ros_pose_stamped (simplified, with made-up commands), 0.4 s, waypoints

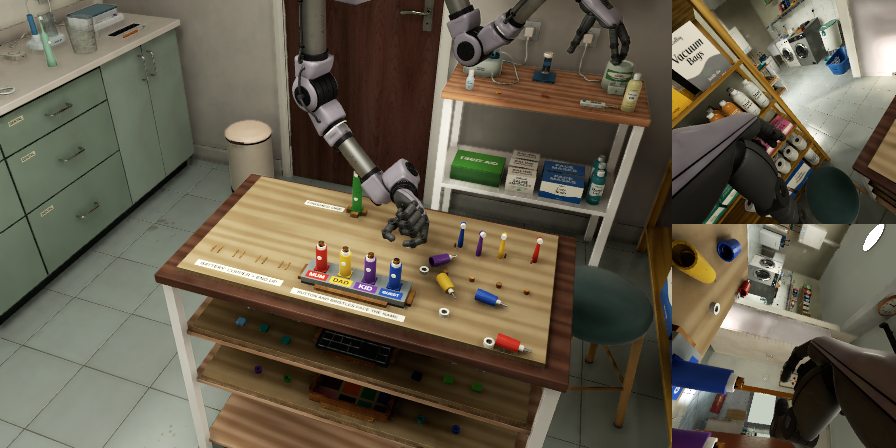R 398 -359 170, 8 -95 -29, 96 0 27, 11, tips 16 28 108, 22 65 109, 5 43 74, -11 40 65, -27 38 59. L 520 278 461, 0 0 -100, -100 0 0, 96, tips 15 12 123, 26 -105 124, 5 -106 125, -16 -106 122, -40 -102 103. Base. Camera 975 -1224 953, -54 61 -58, 75 66 0
right_pose: {position: {x: 0.3976, y: -0.3591, z: 0.1703}, orientation: {x: 0.623, y: 0.506, z: -0.338, w: 0.492}}
right_gripper: {position: 0.0113}
right_thumb: {thumb_x: 0.0155, thumb_y: 0.0276, thumb_z: 0.1079}
right_index: {index_x: 0.0225, index_y: 0.0646, index_z: 0.1092}
right_middle: {middle_x: 0.0050, middle_y: 0.0433, middle_z: 0.0736}
right_ring: {ring_x: -0.0113, ring_y: 0.0399, ring_z: 0.0653}
right_little: {little_x: -0.0271, little_y: 0.0376, little_z: 0.0593}
left_pose: {position: {x: 0.5199, y: 0.2784, z: 0.4608}, orientation: {x: 0.707, y: -0.707, z: 0.000, w: 0.000}}
left_gripper: {position: 0.0960}
left_thumb: {thumb_x: 0.0150, thumb_y: 0.0120, thumb_z: 0.1231}
left_index: {index_x: 0.0259, index_y: -0.1054, index_z: 0.1244}
left_middle: {middle_x: 0.0050, middle_y: -0.1062, middle_z: 0.1253}
left_ring: {ring_x: -0.0161, ring_y: -0.1063, ring_z: 0.1217}
left_little: {little_x: -0.0397, little_y: -0.1020, little_z: 0.1032}
base: {forward: 0.0000, left: 0.0000, turn_left: 0.000}

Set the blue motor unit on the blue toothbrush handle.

right_pose: {position: {x: 0.3975, y: -0.3594, z: 0.1779}, orientation: {x: 0.622, y: 0.505, z: -0.338, w: 0.494}}
right_thumb: {thumb_x: 0.0155, thumb_y: 0.0272, thumb_z: 0.1080}
right_index: {index_x: 0.0228, index_y: 0.0647, index_z: 0.1092}
right_middle: {middle_x: 0.0050, middle_y: 0.0433, middle_z: 0.0743}
right_ring: {ring_x: -0.0113, ring_y: 0.0399, ring_z: 0.0661}
right_little: {little_x: -0.0273, little_y: 0.0376, little_z: 0.0596}
left_pose: {position: {x: 0.5201, y: 0.2784, z: 0.4609}, orientation: {x: 0.707, y: -0.707, z: 0.000, w: 0.000}}
